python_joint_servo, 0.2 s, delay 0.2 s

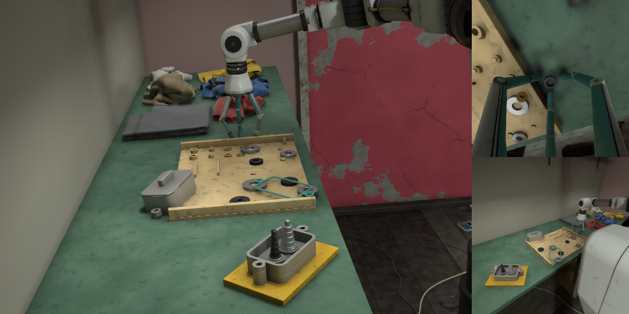R joints 86 65 -93 62 -88 79 -43, 582 -529 13, 0 0 -100, -77 -64 0, 41, tips 0 -27 199, 23 13 199, -23 13 199. Torso joints 313. Base. Camera 443 1108 608, 9 -93 -37, -99 -7 -8
arm.servo_j([1.502, 1.140, -1.628, 1.087, -1.542, 1.382, -0.751])
arm.gripper.move(0.041)
arm.move_thumb(0.000, -0.027, 0.199)
arm.move_index(0.023, 0.013, 0.199)
arm.move_middle(-0.023, 0.013, 0.199)
torso.move(0.313)
base.move(0.000, 0.000, 0.000)

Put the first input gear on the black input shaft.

arm.servo_j([1.498, 1.140, -1.629, 1.088, -1.542, 1.377, -0.751])
arm.gripper.move(0.033)
arm.move_thumb(0.000, -0.023, 0.199)
arm.move_index(0.020, 0.012, 0.199)
arm.move_middle(-0.019, 0.011, 0.199)
